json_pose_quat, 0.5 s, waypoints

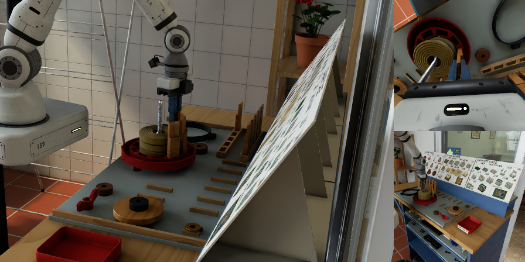R 459 192 138, 1 0 -100, 16 99 0, 7. Base. Camera 1111 -1098 604, -39 86 -33, 90 43 6
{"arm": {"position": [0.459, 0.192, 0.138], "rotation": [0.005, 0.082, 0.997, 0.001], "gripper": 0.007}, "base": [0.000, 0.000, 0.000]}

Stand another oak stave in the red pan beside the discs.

{"arm": {"position": [0.459, 0.192, 0.137], "gripper": 0.022}}
